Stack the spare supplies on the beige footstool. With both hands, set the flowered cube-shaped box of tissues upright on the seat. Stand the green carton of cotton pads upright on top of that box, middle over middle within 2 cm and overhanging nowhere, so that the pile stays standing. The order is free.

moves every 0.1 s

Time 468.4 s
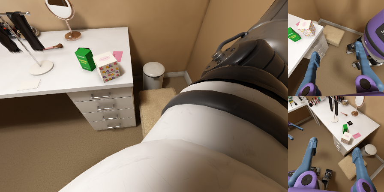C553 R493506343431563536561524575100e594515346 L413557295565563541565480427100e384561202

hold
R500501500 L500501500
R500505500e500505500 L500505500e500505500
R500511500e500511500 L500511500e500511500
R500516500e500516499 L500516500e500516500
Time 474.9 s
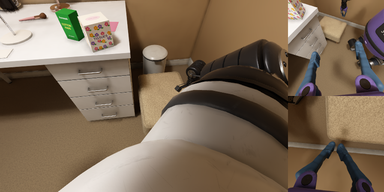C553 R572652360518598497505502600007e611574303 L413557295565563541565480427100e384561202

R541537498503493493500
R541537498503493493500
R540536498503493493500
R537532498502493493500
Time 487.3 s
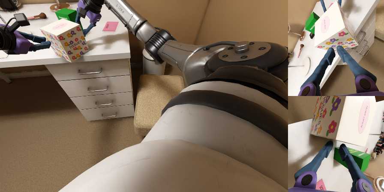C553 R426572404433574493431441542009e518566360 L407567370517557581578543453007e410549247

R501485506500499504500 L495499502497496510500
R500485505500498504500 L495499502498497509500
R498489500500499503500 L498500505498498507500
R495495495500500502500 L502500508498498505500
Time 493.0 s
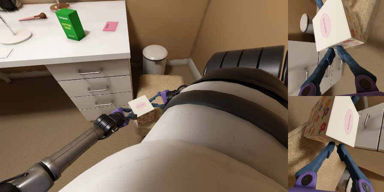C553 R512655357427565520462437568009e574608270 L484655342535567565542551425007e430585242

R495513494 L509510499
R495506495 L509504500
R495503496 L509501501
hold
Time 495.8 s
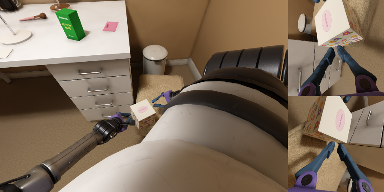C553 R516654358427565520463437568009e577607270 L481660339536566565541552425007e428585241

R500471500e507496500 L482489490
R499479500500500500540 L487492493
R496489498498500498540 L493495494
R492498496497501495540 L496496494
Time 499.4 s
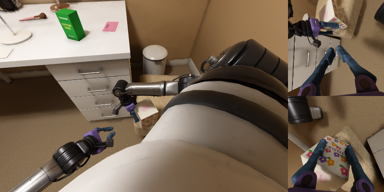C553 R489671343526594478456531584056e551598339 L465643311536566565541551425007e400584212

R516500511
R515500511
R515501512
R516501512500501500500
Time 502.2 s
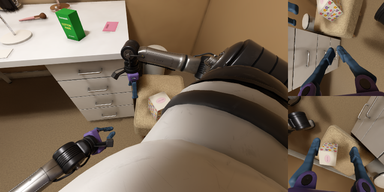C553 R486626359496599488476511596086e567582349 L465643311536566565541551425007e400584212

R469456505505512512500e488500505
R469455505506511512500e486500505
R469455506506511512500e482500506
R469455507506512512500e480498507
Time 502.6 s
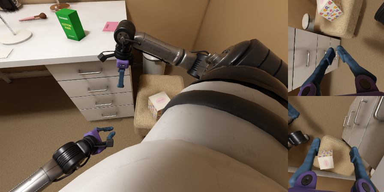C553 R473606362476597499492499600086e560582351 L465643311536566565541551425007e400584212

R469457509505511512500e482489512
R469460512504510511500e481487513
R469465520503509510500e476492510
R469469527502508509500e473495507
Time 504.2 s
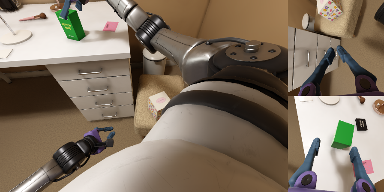C553 R419556417438574524535499594086e510555361 L465643311536566565541551425007e400584212

R482485523501504505500
R489492515501503503500
R494497508
hold
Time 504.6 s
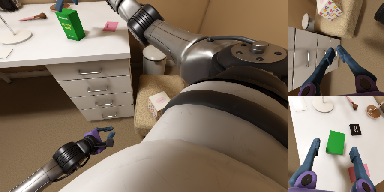C553 R414552422436572527538500592086e504547359 L465643311536566565541551425007e400584212

hold
hold
hold
R497507502500500501500
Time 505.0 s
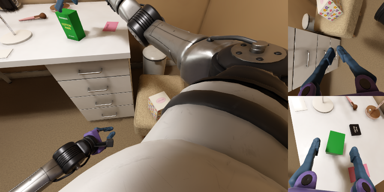C553 R414552422435571527539500592086e504547359 L465643311536566565541551425007e400584212

R494514503
R491523504500500501500
R489529505501500501500
R488528506501500501500
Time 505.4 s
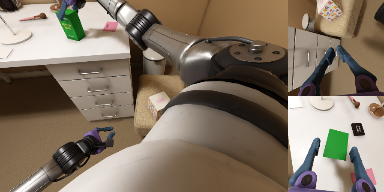C553 R410563424434570527538500592086e502550358 L465643311536567565541551425007e400584212

R488522505
R491513503500500501500
R495507502
R497503501
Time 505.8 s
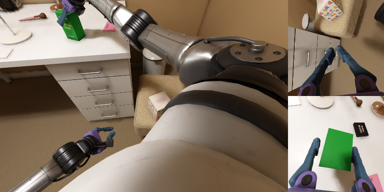C553 R406568426434570527538500592086e499549356 L465643311536567565541551425007e400584212

hold
hold
hold
R500500501500500500469
hold
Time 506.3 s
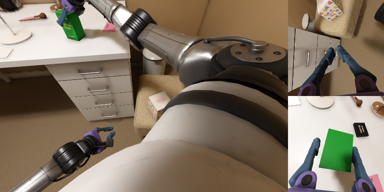C553 R406568426434570527538500592086e498549356 L465643311536566565541551425007e400584212

R500500500
hold
hold
hold
R500498500
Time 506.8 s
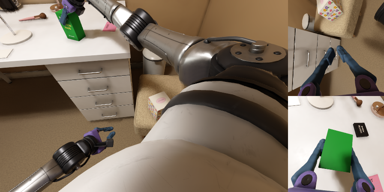C553 R406568426434570527538500592057e498549356 L465643311536566565541551425007e400584212

R500494500
R500489500
R500484500
R500484500
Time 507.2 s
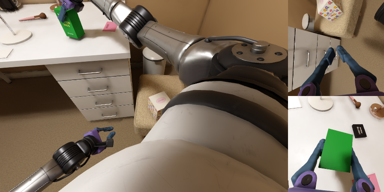C553 R406564426434569527538500592057e498546356 L465643311536566565541551425007e400584212

R500487499
R500492500
hold
hold
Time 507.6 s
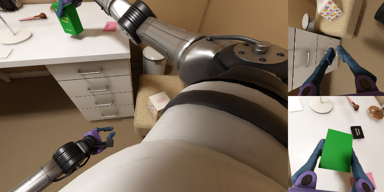C553 R406560426434570527538500592057e497544356 L465643311536566565541551425007e400584212

hold
R506500499500499500500e506510500
R514500498500498500500
R525501497500497500500
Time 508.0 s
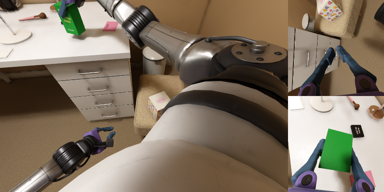C553 R410560425433570526537500593057e500547357 L465642311536567565541551425007e400584212

R534500495500495500500
R544501494500493500500
R550501493500493500500
R553501493500492500500e544522506
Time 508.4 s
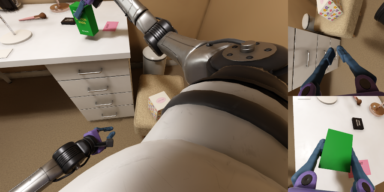C553 R430561423431569521528499596057e517559362 L465642311536566565541551425007e400584212

R552501493499492500500
R552502493499492500500
R553501492499492500500
R553501492499492500500
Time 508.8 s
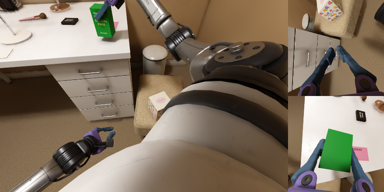C553 R453561419429569512517500599057e536565363 L465643311536566565541551425007e400584212

R553501493500492500500e540507497
R553501493500492500500
R553501493499492500500
R552502492499492499500
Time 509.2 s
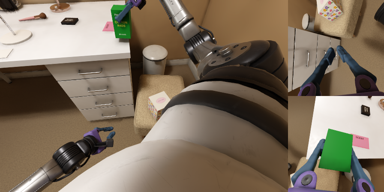C553 R476562416428569504505500600057e555567361 L465643311536566565541551425007e400584212

R549505490499492499500e535503489
R544512486499493500500e531509486
R537519482500493500500e528514483
R530527476500492500500e523521479
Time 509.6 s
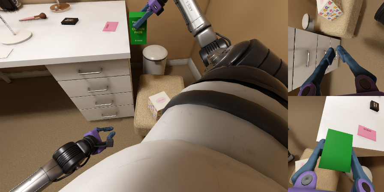C553 R494568409428569497495499600057e569571355 L465643311536566565541551425007e400584212

R525534472499492500500
R522538470499492500500
R520539469499492499500
R520540468499492499500
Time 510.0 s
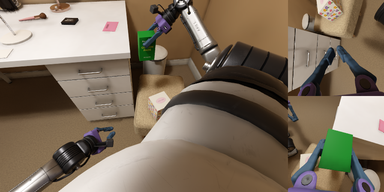C553 R503584396429569488483500599057e577583343 L465643311536566565541551425007e400584212

R520540469500492500500
R520539469500492500500e510524467
R520539469499493500500e516515467
R520539469499493499500e522506468
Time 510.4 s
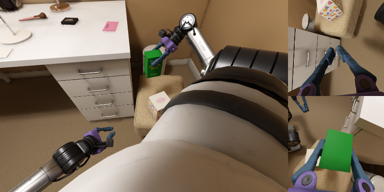C553 R512601382431569480472500596057e583592328 L465643311536566565541551425007e400584212

R520538469500492499500e519506468
R520538469500492500500
R520538469499493500500
R518534472499493500500
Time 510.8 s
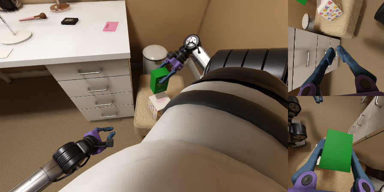C553 R521618368433569473462500592057e590595314 L465643311536566565541551425007e400584212

R515528477500494500500
R510520484500496499500
R506512490500498499500
R503506495
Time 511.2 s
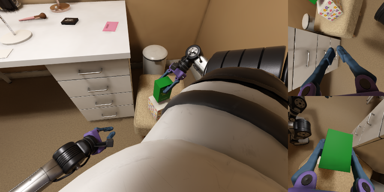C553 R525626362435569469457500590057e592596306 L465643311536566565541551425007e400584212

R501502498500499500500
hold
hold
R500504501
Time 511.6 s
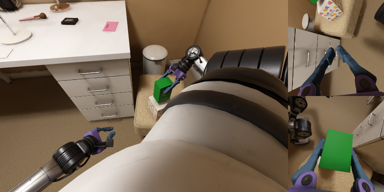C553 R525626362435569469456500590057e592596306 L465643311536566565541551425007e400584212

R500508501
R500512500
R500514499
R500512500
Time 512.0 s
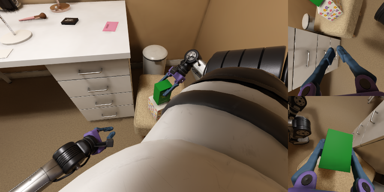C553 R525631362435569469456500590057e592597305 L465643311536567565541551425007e400584212

R500508500
R500506500
R500504500
hold
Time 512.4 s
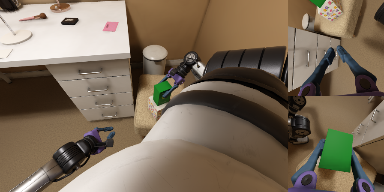C553 R525634362435569469456500590057e591597305 L465643311536566565541551425007e400584212

hold
hold
R500501500500500500529
hold
hold
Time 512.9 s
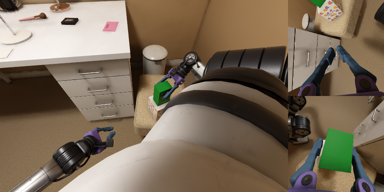C553 R525634362435569469456500590085e591597305 L465643311536566565541551425007e400584212

hold
hold
hold
R502497501
R505492502e500500501
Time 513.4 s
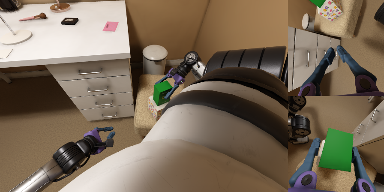C553 R526633362435569469456500590086e591597305 L465643311536566565541551425007e400584212

R509485504
R513477506
R517469508e515483509
R518464509e520477511
